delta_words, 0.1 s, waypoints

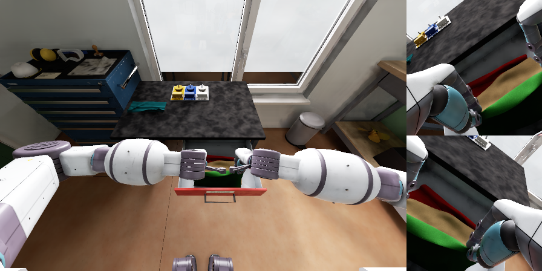R 174 622 278, 1 99 -13, 0 13 99, 0, tips 21 47 154, 31 64 155, 6 61 154. L -14 621 273, -1 99 -14, -1 -14 -99, 0, tips 21 -46 154, 30 -64 155, 6 -62 154. Base. Head 0 52. Camera 1419, 0 79 62, 100 0 0

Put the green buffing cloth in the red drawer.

R down 6 away 6 tipaway 3t501514495i499490496m500497499 L down 6 away 6 tipaway 3t501486495i499511496m500502499 B500499500 E496497
